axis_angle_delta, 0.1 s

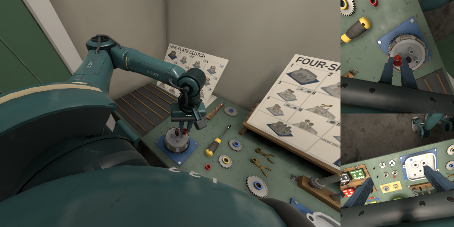R 191 -453 352, 0 0 -100, 0 100 0, 110. L 322 200 119, 1 0 -100, -71 70 -1, 17. Base. Head 44 46. Camera 87 56 489, 50 48 -72, 69 -72 0

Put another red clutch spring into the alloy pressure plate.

right position: 0.0 0.0 0.0
left position: -3.2 0.6 -0.3; rotation: 0.14 0.97 0.18 0.4; gripper: 0.7
